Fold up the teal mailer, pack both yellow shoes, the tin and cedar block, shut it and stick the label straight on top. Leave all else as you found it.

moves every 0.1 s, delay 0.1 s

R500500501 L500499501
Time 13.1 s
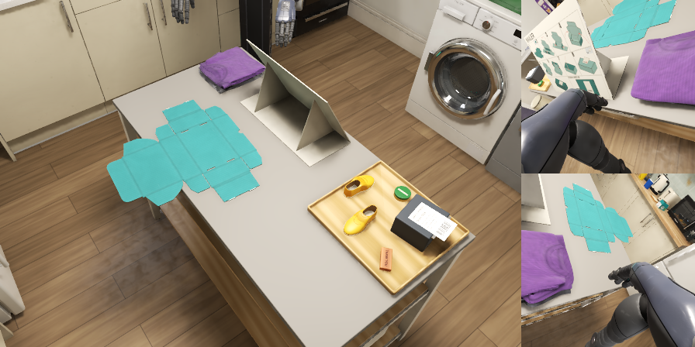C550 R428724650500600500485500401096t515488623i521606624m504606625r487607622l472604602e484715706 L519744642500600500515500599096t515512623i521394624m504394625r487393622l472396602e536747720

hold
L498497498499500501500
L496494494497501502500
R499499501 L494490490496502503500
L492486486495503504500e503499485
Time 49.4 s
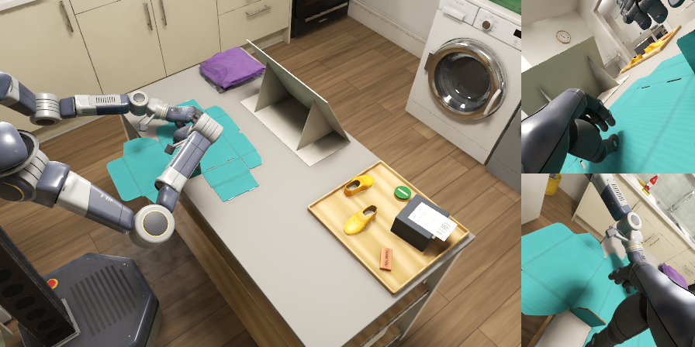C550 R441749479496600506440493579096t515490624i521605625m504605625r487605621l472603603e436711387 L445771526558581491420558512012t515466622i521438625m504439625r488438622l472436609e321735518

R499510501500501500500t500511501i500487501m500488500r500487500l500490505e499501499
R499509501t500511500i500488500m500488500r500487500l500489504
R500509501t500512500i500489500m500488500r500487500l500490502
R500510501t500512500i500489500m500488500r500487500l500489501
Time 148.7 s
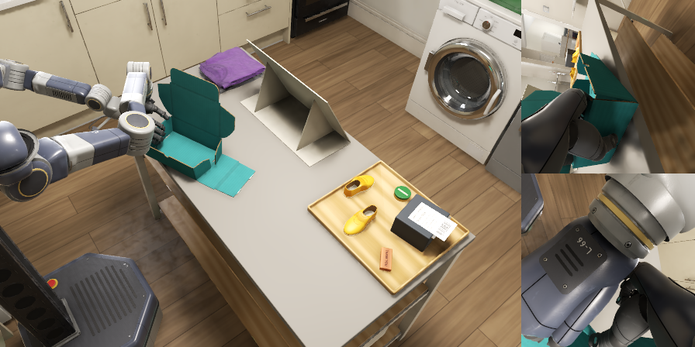C550 R406762536548587508418542539056t513497624i515591625m506544574r490540566l479539560e417697450 L407770518541584535428507569005t514464623i520444625m504446625r487447621l473443609e295716539

R503509498t504509501
Rt505511502
Rt505512502
Rt505513502
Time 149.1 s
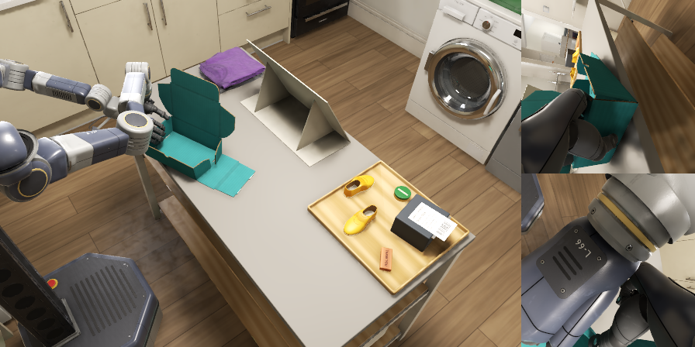C550 R405762536549587508418543539057t513495623i515591625m506544574r490540566l479539560e416697451 L407770518541585535428507569005t514464623i520444625m504446625r487447621l473443609e295716539

Rt505515502
R503509497t505516501 Li500507498m500507497
R504510496t506518501
R504512496t506519501
R504515496t506518501
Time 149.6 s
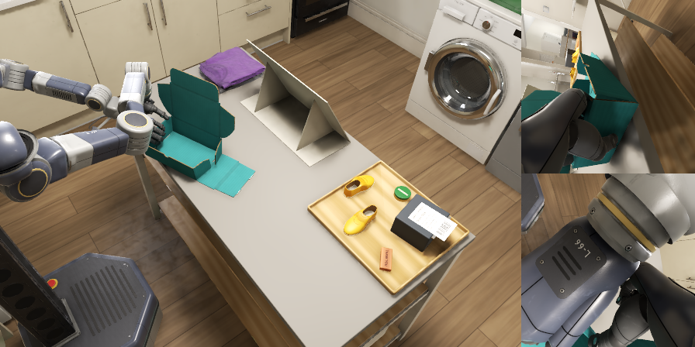C550 R406762536550586508419543539055t513498624i515591625m506544574r490540566l479539560e417697451 L407770518541585535428507569005t514464623i521443625m504446625r487447621l473443609e296716539

R504516496t506519501 L500499499
R505518496t507520501
R505519496t507521501
hold
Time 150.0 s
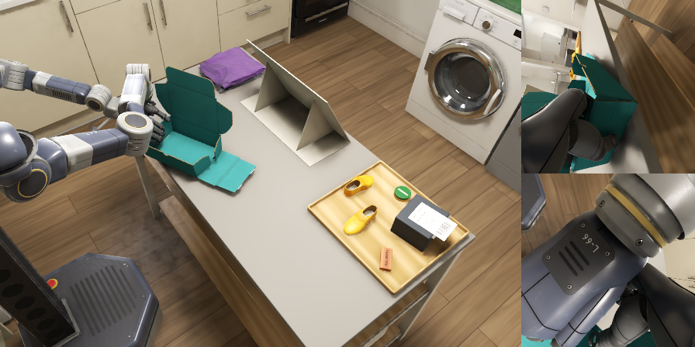C550 R408767536549587507418543539043t518510625i515591625m506544574r490540566l479539560e416699450 L407770518541585534428507569005t515465624i520443625m504448625r488448620l473443609e295716539

Rt501506500 Lt498485495m501504498r500499501
Rt500502500
Rt499499500
Rt498497500
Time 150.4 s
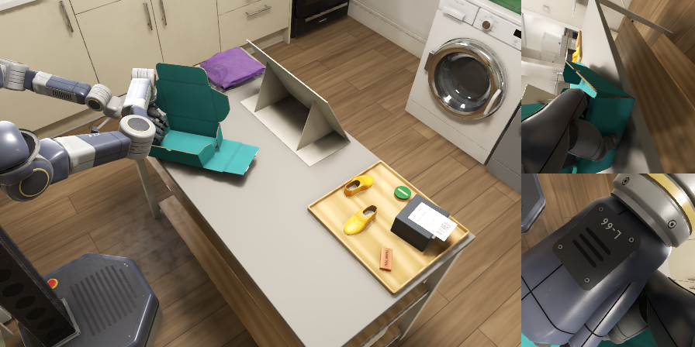C550 R407767535547588508417541539039t519514625i515591625m506544574r490540566l479539560e417700449 L407770518541585535427507568005t516465624i520443625m504448624r488448621l473443609e295716539

Rt498495500
R499498498t498495500
R501492497t497495500 Lt496485494r500501500
R503486497t498496500
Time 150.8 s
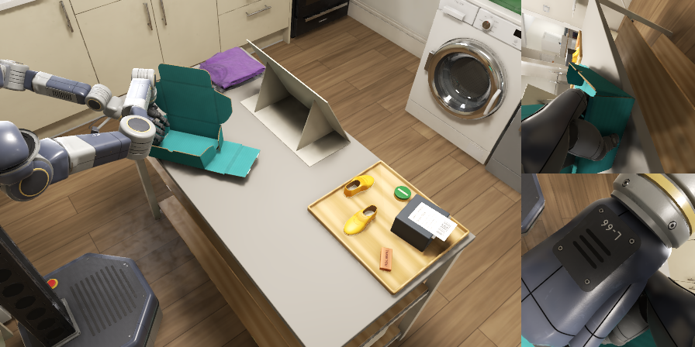C550 R407767535547588508417540539046t517507625i515591625m506544574r490540566l479539560e418699449 L407770518541585535427507568005t516464624i520442625m504447625r488448621l473443609e295716539

R503481497t498497500
R502478497t498498500
R501473496t499498500e507487501 Lt498486495m500507496r500502499
R501468495t500499500e509484499
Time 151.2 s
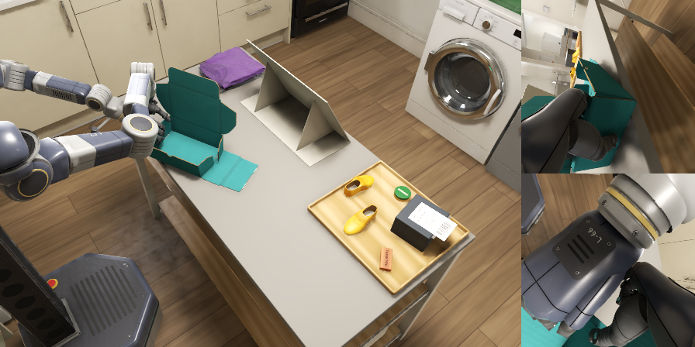C550 R408758535547588508417541539050t515503625i515591625m506544574r490540566l479539560e421695448 L407770518541585535427507568005t514464623i521443625m504446625r488448622l473443609e295716539

R502465491500501501500e512485494
R505463487501503504500
R510461479503507508500
R515463471504511511500
